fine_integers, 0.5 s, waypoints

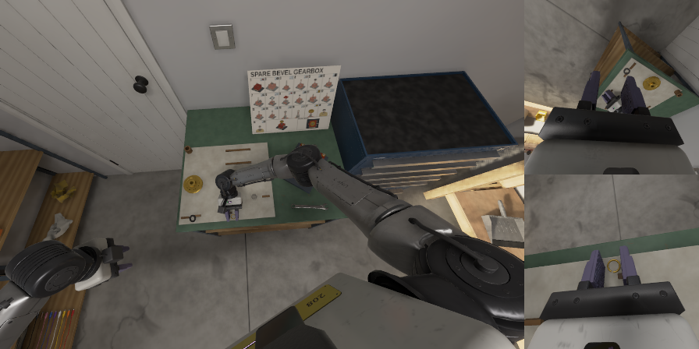R 372 32 851, -68 30 -67, 40 92 0, 27. L 360 330 1098, 0 0 -100, 100 -4 0, 36. Base. Head -28 68. Camera 210 -27 1627, 33 -18 -93, -47 -88 0
37206,3158,85115,-4682,-22603,-2110,2716,36012,33011,109814,22700,21709,-40,3585,0,0,0,-4949,11876

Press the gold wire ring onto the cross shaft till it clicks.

37248,2703,86966,-4685,-22621,-2133,1303,36018,32990,109791,22701,21710,-40,3585,3,5,-1,-4922,11876
